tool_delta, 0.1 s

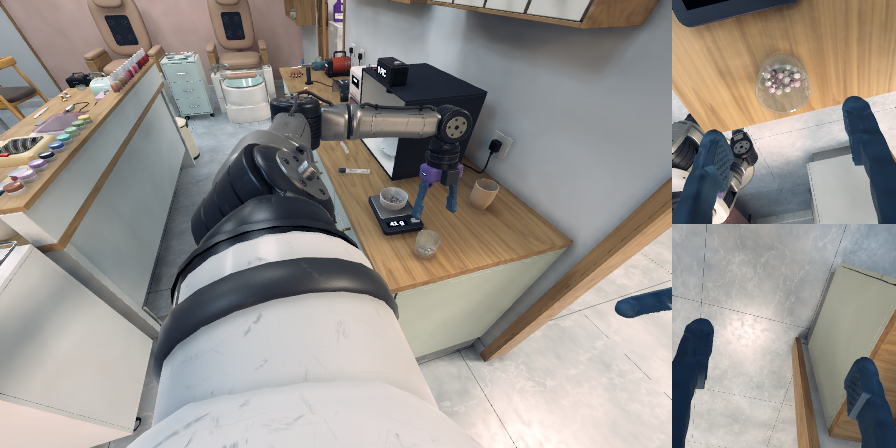R 303 227 65, 0 100 0, -27 0 96, 100. L 252 434 495, 6 98 -20, 96 0 27, 85. Camera 583, 0 70 71, 100 0 0

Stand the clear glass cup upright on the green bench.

done
